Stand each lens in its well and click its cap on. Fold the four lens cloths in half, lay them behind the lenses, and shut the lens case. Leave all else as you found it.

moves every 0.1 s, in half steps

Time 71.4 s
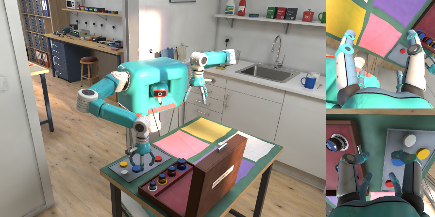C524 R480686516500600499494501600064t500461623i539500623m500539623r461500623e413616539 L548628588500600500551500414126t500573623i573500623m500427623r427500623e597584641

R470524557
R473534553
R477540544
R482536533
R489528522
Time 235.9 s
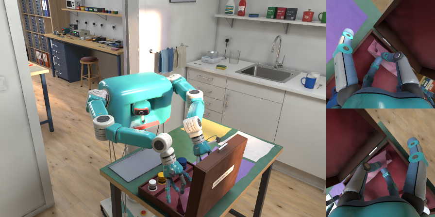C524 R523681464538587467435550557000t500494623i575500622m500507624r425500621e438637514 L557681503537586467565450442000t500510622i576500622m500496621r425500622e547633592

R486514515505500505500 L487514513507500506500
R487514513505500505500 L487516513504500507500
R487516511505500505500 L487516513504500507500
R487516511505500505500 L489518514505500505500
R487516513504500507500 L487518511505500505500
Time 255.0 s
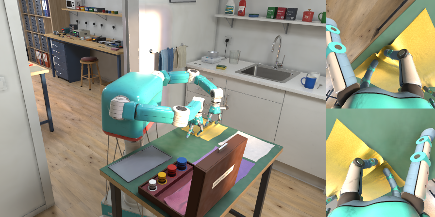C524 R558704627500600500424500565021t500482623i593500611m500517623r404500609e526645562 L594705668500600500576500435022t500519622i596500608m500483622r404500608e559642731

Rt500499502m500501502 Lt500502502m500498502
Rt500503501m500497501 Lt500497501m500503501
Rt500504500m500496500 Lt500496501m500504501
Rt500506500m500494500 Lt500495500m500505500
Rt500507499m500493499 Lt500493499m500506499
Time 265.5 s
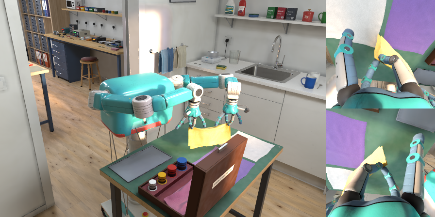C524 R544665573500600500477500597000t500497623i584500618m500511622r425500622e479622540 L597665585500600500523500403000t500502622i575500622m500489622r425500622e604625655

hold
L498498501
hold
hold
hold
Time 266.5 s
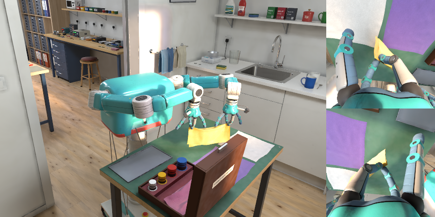C524 R544665572500600500477500597000t500497623i584500618m500511622r425500622e479622540 L597665585500600500523500403000t500502622i575500622m500489622r425500622e604625655

hold
hold
hold
hold
hold
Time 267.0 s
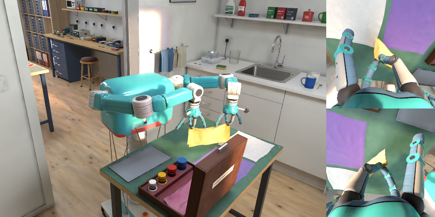C524 R544665573500600500477500597000t500497623i584500618m500511622r425500622e479622540 L597665585500600500523500403000t500502622i575500622m500489622r425500622e604625655

hold
hold
hold
hold
hold
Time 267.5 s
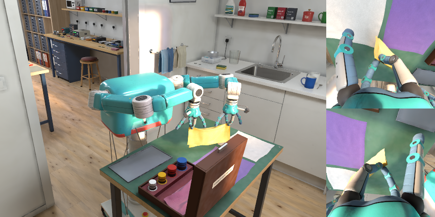C524 R544665573500600500477500597000t500497623i584500618m500511622r425500622e479622540 L597665585500600500523500403000t500502622i575500622m500489622r425500622e604625655

hold
R499496498 L498496500
R495488488498496500500 L492486498498496500500
R491478477496490499500 L485476492496490499500
R486466464496486499500 L477466486495486497500
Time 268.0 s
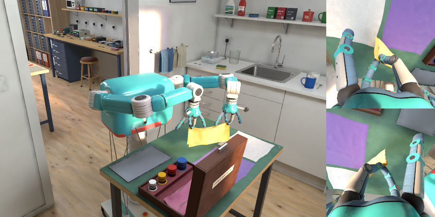C524 R543663570500600499473501596000t500497623i584500618m500511622r425500622e478621539 L596663583500600499527499404000t500502622i575500622m500489622r425500622e604624654

R483458451494484499500 L469458482495484497500
R482458446493484496500 L468456478494484499500
R482460446493484496500e473470475 L467458476492484498500
R482464444492484498500e467466476 L469464474493484496500
R484468445492484498500e470472479 L472468473493484496500
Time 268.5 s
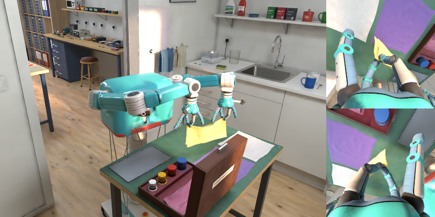C524 R539653555503600493459508591000t500497623i584500618m500511622r425500622e470614532 L588653577504600493541492409000t500502622i575500622m500489622r425500622e602620648

R484474445495486497500 L472472471494486499500
R484480445495486497500 L474478469494486499500
R485488443493486496500 L477488466493486496500
R485492441493488496500 L478494462493488494500
R485496441493490496500 L479496460493490496500
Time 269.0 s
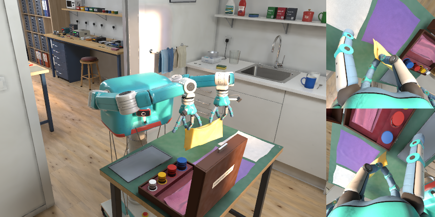C524 R535649539508599488448515584000t500497623i584500618m500511622r425500622e462611525 L581649567508599488552486416000t500502622i575500622m500489622r425500622e599617639

R483498441493490496500 L479496458493490496500
R484498439493488496500 L478496456493488494500
R486498437493488494500 L476496453493488494500
R487496435493490494500 L477498451493490494500
R487498435493490494500 L477498449491490494500
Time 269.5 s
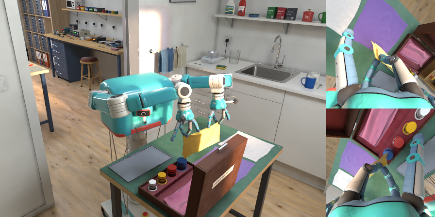C524 R532649523513598483441522578000t500497623i584500618m500510622r425500622e454613519 L576648556513598483559479422000t500503622i575500622m500489622r425500622e594617628

R487498435493490494500 L478498447491490494500
R487498435493492494500 L476498447493490494500
R489496436493492494500 L476496447493492494500
R488496438493492494500 L478498447493492494500
R490496438491492494500 L478496447493492494500
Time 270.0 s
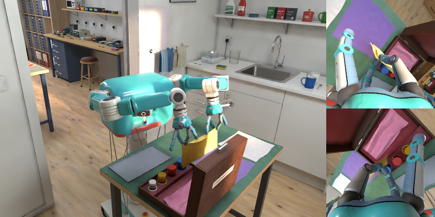C524 R529648503520595478435530570000t500497623i584500618m500510622r425500622e447614514 L570649539520595478565470430000t500503622i575500622m500489622r425500622e585616616

R490498436493492494500 L478496447493492494500
R492498437493494494500 L479498450494494492500
R494498439494496492500 L481498450494496492500
R495500443494496492500 L483500451493496494500
R495504441493496494500 L483504451493496494500
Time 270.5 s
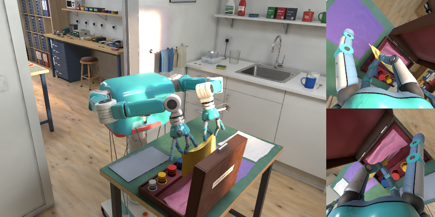C524 R527649485528592474434538564000t500497623i584500618m500510622r425500622e443617512 L565649524527593474567462436000t500503622i575500622m500489622r425500622e574615605

R495512441493496494500 L487512450493496494500
R497520444493496494500 L492518449493496494500
R499526442494496492500 L496526448492496492500
R501530443494496492500 L496530446492498492500
R501534445493498494500 L498536446493498494500
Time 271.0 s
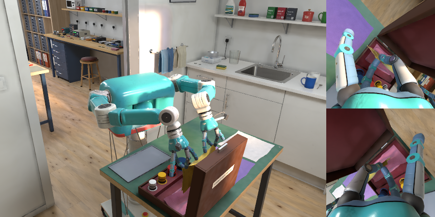C524 R527655469534589470434546559000t500497623i584500618m500510622r425500622e442622511 L563655510534589470566455440000t500503622i575500622m500489622r425500622e561619595

R502536449493498494500 L500534449495498495500
R501528459495498495500 L501528459495498495500
R501516471497498495500 L501516471495498495500
R501504488 L501506488
hold
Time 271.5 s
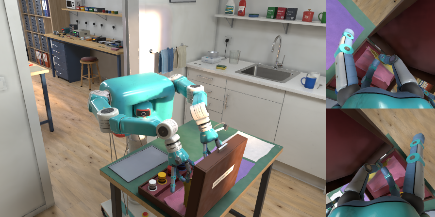C524 R528662458538587467435550557000t500497623i584500618m500510622r425500622e444626511 L564662500538587467565450443000t500503622i575500622m500489622r425500622e547623589

R500498502
hold
hold
hold
hold
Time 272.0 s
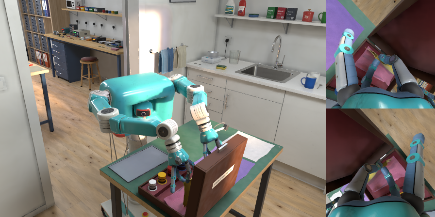C524 R528662458538587467435550557000t500497623i584500618m500510622r425500622e444627511 L564662500538587467565450443000t500503622i575500622m500489622r425500622e547623589

hold
hold
hold
hold
hold
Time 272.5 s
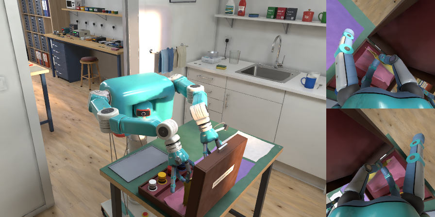C524 R528662459538587467435550557000t500497623i584500618m500510622r425500622e444627511 L564662500538587467565450443000t500503622i575500622m500489622r425500622e547623589

hold
hold
hold
hold
hold
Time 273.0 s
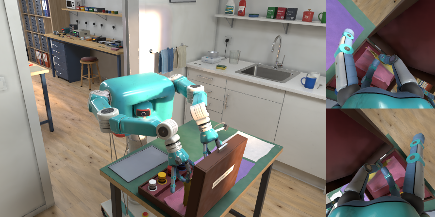C524 R528662459538587467435550557000t500497623i584500618m500510622r425500622e444627511 L564662500538587467565450443000t500503622i575500622m500489622r425500622e547623589

hold
hold
hold
hold
hold
R503502497499500498500 L500502498499500498500
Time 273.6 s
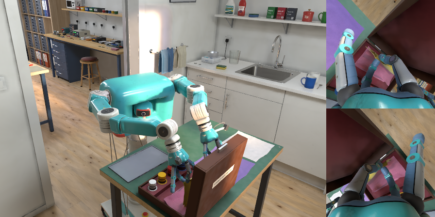C524 R528662458538586467435550557000t500497623i584500618m500510622r425500622e444627511 L564662499538586467565450443000t500503622i575500622m500489622r425500622e547623589

R506508491497500495500 L501508494497500495500
R507514487495500495500 L502514490495500495500
R505516487493500494500 L502516490493500494500
R502518492495500495500 L500518492495500495500
R499516498 L501518496
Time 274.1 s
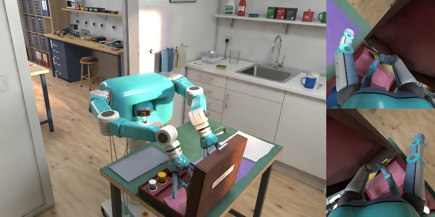C524 R530667455542583464437555555000t500497623i584500618m500510622r425500622e444630511 L565667497542583464563445445000t500503622i575500622m500489622r425500622e546626589

R493518504 L498518500
R489518510 L500518502
R487516511501500502500 L497518503501500502500
R489518510 L495518505
R495518505503500503500 L492518508503500503500
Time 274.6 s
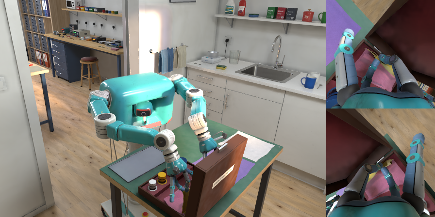C524 R528672457541584464437555555000t500497623i584500618m500510622r425500622e441632509 L564672497541584464564446445000t500503622i575500622m500489622r425500622e546629588

R497518503503500503500 L489518512503500503500
R499516504503500505500 L487516513503500505500
R495514505503500505500 L486514515503500505500
R489512510505500505500 L484512517505500505500
R484512515505500505500 L482512516507500506500
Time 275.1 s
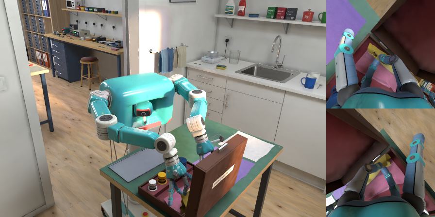C524 R526678458537587468434549557000t500497623i584500618m500510622r425500622e442634510 L560678501537587468566451443000t500503622i575500622m500489622r425500622e550631590

R482512516505500505500 L482510514505500505500
R482512516506500508500 L484512515504500507500
R482512516506500508500 L486512515506500508500
R484512515505500505500 L485514513505500505500
R485514513505500505500 L483514512505502505500
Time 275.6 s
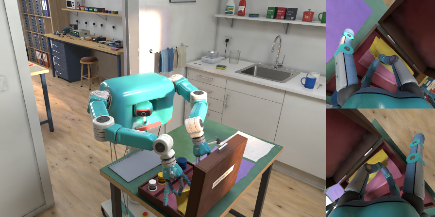C524 R521683462532591472432542559000t500497623i584500618m500511622r425500622e439635509 L556683504532591472568458440000t500503622i575500622m500489622r425500622e552633590

R485514513505500505500 L487514513505500505500
R486516515505500505500 L489516514505500505500
R485516513505500505500 L487516511505500505500
R487514513505500505500 L487514511505500505500
R487514513505500505500 L487516513505500505500
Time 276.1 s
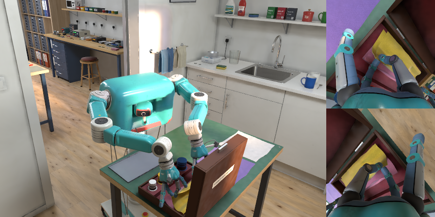C524 R518688466527593477430536561000t500497623i584500618m500511622r425500622e437637508 L553688507527593477570464438000t500503622i575500622m500489622r425500622e553635590

R487516513504500507500 L487516513505500505500
R487516513504500507500 L487516511504500507500
R487516513505500505500 L487516511504500507500
R485516513505500505500 L487516513505500505500
R487516513507500506500 L487516513505500505500
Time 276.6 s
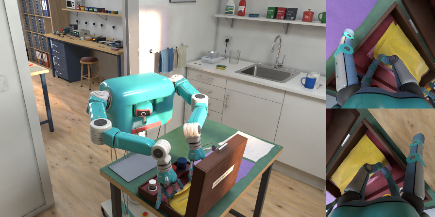C524 R514693469521596481428529563000t500497623i584500618m500511622r425500622e435639508 L549693510522596481572471437000t500502622i575500622m500489622r425500622e554638591

R487516513507500506500 L487516513506500508500
R487516511504500507500 L487516511506500508500
R487516511504500507500 L485516511505500505500
R489512510505500505500 L488512509505500505500
R492506508503500503500 L494506509
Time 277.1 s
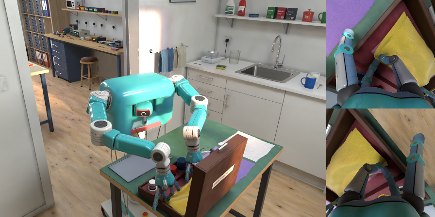C524 R511698472516598486426521564000t500497623i584500618m500511622r425500622e435641508 L546698513516598486574479436000t500502622i575500622m500489622r425500622e553641591

R495502505 L497502505
L500498502500500500500
hold
hold
hold
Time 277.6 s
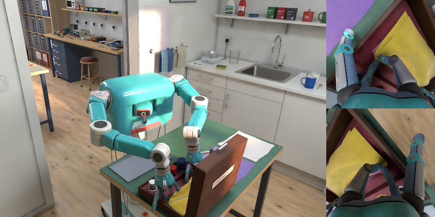C524 R510698472516598486426521564000t500497623i584500618m500511622r425500622e435641508 L546698513516598486574479436000t500502622i575500622m500489622r425500622e554641591

R500498502501500502500 L500500502501500502500
R497502503 L497504503
R497502505503500503500 L497506503503500503500
R495502505503500503500 L498504501503500503500
R497500503501500502500 L498500501
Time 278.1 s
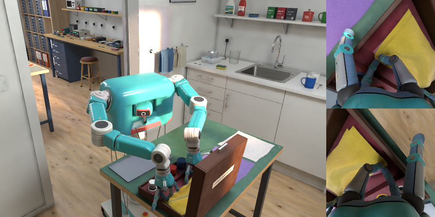C524 R510699473514598489426518565000t500497623i584500618m500511622r425500622e436641508 L545700514513598489574483435000t500502622i575500622m500489622r425500622e552642591

hold
hold
hold
R500496500 L500496500
R500494500499500498500t500502498i504500497m500494497r494500498 L502494499498500500500t500499498i506500497m500506497r495500498
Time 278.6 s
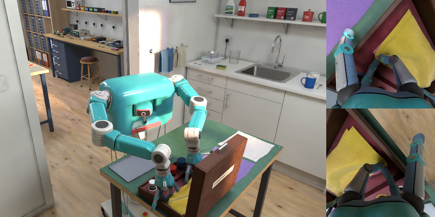C524 R510699473513598489426517565000t500497623i584500618m500511622r425500622e436641508 L546700513513598489574483435000t500502622i575500622m500489622r425500622e552642591

R500492500t500492500m500501500r489500494 L502494499499500498500t500508500i512500494m500499500r486500492
R500494500498500500500t500486500i509500493m500507501r485500491 L502494499499500498500t500514501i520500487m500494501r484500490
R500494500498500500500t500485500i509500493m500508501r486500490 L500494500t500514501i515500489m500492502r486500491
Rt500491500 Li510500492r489500492
Rr493500495 Lt500504500i505500495r494500496
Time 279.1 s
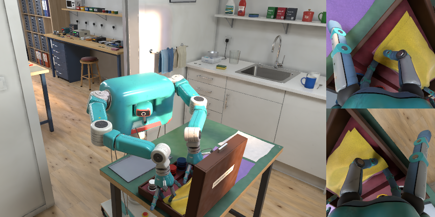C524 R510699472514598487426519565021t500482623i591500613m500517623r408500611e436641508 L546699513514598488574481435021t500518623i593500611m500483623r406500610e552642591

R500498502t500499501 Li503500497m500499500r497500497
Ri503500497r497500498 Li503500497r499500499
Ri503500497 Lr499500499
Li503500497r497500497
Li503500497r497500497
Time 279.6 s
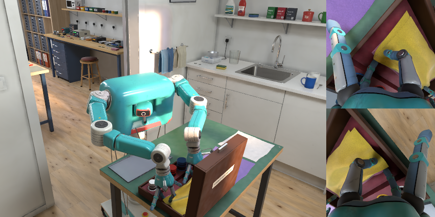C524 R510699472514598487426519565023t500482624i591500613m500518623r404500608e436641508 L546699513514598488574481435022t500518623i593500611m500483623r405500610e552641591

R500494502 L500496502r498500498
R500486500 L500486500r498500498
R502474499499500498500 L500474500499500498500
R502462499 L500460500
R502454500499500498500 L501452502499500498500
